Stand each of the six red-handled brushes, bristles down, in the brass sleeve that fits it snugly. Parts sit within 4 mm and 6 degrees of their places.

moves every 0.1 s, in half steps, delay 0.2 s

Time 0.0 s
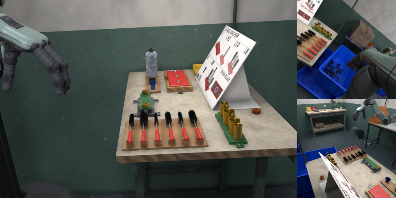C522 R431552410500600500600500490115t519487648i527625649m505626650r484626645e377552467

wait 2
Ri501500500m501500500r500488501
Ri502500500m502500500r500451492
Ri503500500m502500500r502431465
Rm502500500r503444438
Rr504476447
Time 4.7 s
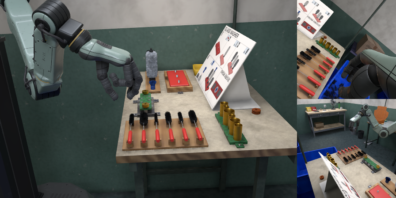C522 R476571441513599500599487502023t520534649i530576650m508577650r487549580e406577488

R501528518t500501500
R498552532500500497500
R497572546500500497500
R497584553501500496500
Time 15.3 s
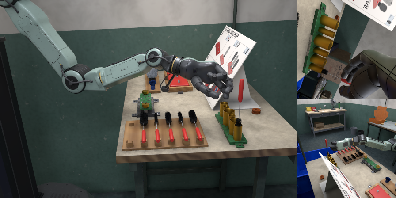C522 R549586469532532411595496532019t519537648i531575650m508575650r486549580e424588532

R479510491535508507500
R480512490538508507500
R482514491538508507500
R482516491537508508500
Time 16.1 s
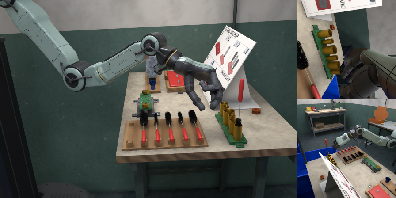C522 R540594467517578440598493519019t519537648i531575650m508575650r486549580e428583524

R487518490538506507500
R487520490538506507500
R487520487535508507500
R489520489535508507500
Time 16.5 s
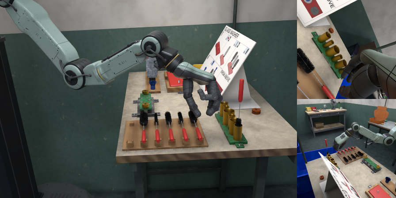C522 R536599465510592463599493511019t519537648i531575650m508575650r486549580e430579517

R489520489536506505500
R489520489534506506500
R491516493525504504500
R495508496516504502500
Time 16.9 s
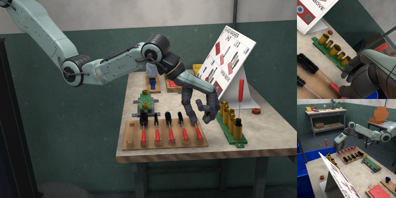C522 R534604464504599489600497505019t519537648i531575650m508575650r486549580e432573509

R497504498509502502500
hold
hold
hold
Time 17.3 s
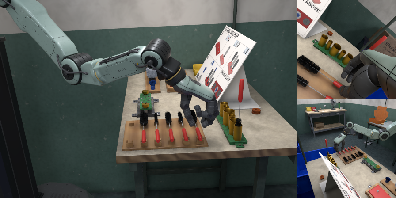C522 R532606463501600500600499502019t519537648i531575650m508575650r486549580e432570505

R502514501
R502526501500502500500
R502532501
R500530500t500501500i500498500m500498500
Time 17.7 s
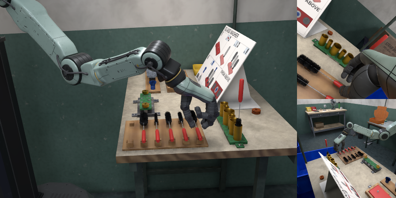C522 R533608463502600500600498502019t519537648i531575650m508575650r486549580e432570505

R499520502t500504500i500495500m500495500
R500510500i500495500
Rt500504500i500496500m500497500
Rt501501499
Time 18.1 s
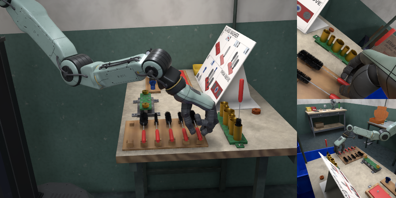C522 R533613464501600500600499501013t519540648i531572650m508571650r486549580e432572505

Rt501505499i499497499m499497499r500500498
Rt501509497i499496498m499496498r500500496
R499498502
R499482502t501509497i499495498m500495498r500500497
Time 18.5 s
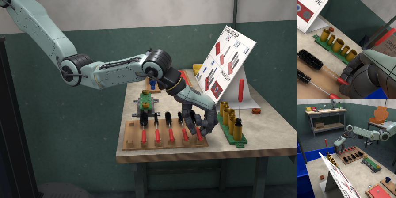C522 R533614463502600500600498501009t519541648i530570650m508570650r486549578e432572505

R501464498498500499500r500500497
R508440493488498496500r500500497
R514426488478494496500t500508498r500501497
R520426488471494495500r500501497
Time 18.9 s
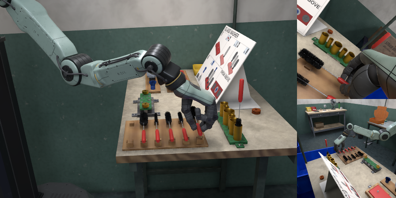C522 R533608463503600498600497502008t520542648i530570650m508569649r486549574e432571505

R521436489466494494500
R520446490465492493500r500501497
R520450490463492492500
R519454495463492492500
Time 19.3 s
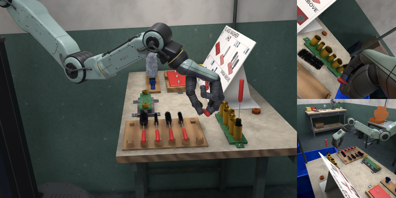C522 R538593459508597476600494508008t519542648i530569649m508569649r486550570e435570507

R518456499463492492500i500496499r500501498
R516460502463492492500
R516462505465492493500
R515464507465494493500
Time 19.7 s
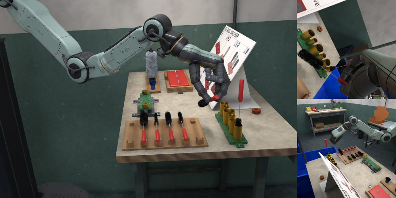C522 R542582457516585451598490516008t519542648i531569650m508569650r486551568e436571512

R515466507463494492500
R513470510463492492500
R511472511463492492500
R512476514463492492500
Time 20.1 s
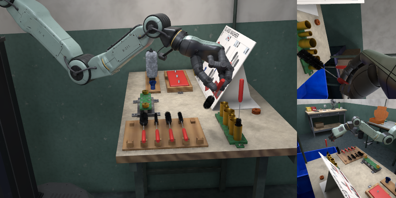C522 R546573458524568431597490524008t519542648i531569650m508569650r486551567e435575517

R512478517463492492500
R514484518463492492500
R518490519463492492500
R521496522463494492500
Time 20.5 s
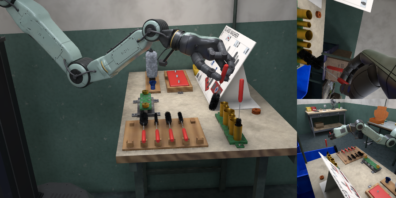C522 R549567460533544416594492533008t519542648i531569650m508569650r486551567e432580523

R529500525463494492500
R536510525465492493500
R540514526468492493500
R534514521475494493500
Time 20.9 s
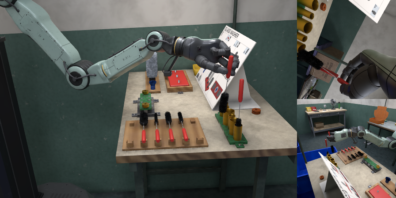C522 R554565464538521410592496538008t519542648i531569650m508569650r486551567e429583528

R525510517484496495500
R513506510491496498500
R503502502
R498500499500500500500
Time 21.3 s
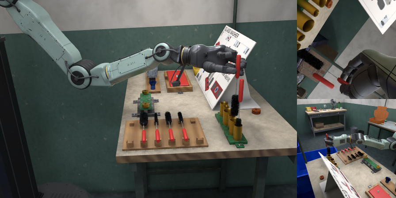C522 R562567470543500410590500543008t519542648i531569650m508569650r486551567e430583531

hold
hold
R501506498
R503514500498500499500
